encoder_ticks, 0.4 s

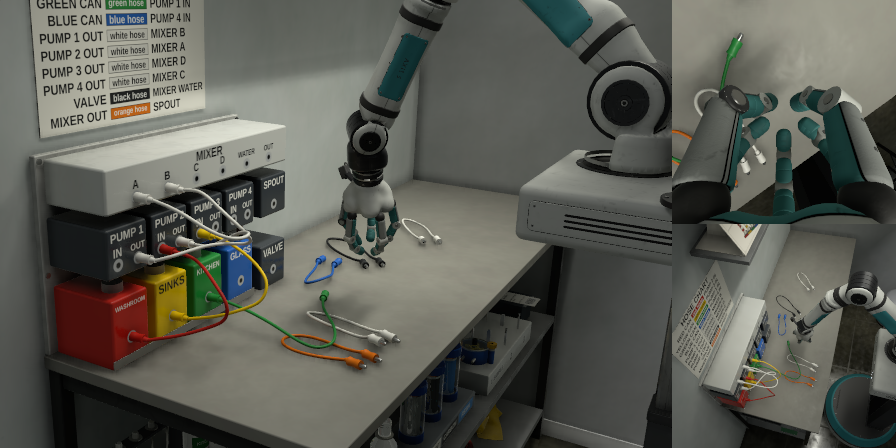R joints 4 41 115 137 -25 34, 546 -103 147, 8 -29 -95, -100 -5 -7, 32, tips 0 -24 147, 23 -7 146, 14 20 146, -14 19 147, -23 -8 147. Torso joints 878. Base. Camera -118 1256 641, 46 -84 -29, -87 -49 3
2090,2509,3353,3602,1767,2434,32,0,-24,147,23,-7,146,14,20,146,-14,19,147,-23,-8,147,878,0,0,2048

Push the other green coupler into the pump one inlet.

2084,2674,3159,3640,1746,2397,32,0,-24,147,23,-7,146,14,20,146,-14,19,147,-24,-7,146,878,0,0,2048
